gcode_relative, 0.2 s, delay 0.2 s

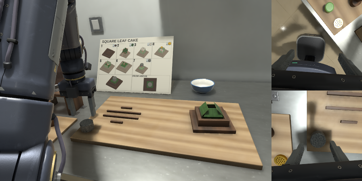R 436 -353 88, 0 0 -100, -58 -81 0, 65. L 370 -73 251, 0 0 -100, 0 -100 0, 110. Base. Camera -170 -294 403, 84 -37 -40, -44 -89 -9

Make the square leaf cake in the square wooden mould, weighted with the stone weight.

T1 G91 G1 X-2.8 Y-0.9 Z-24.7
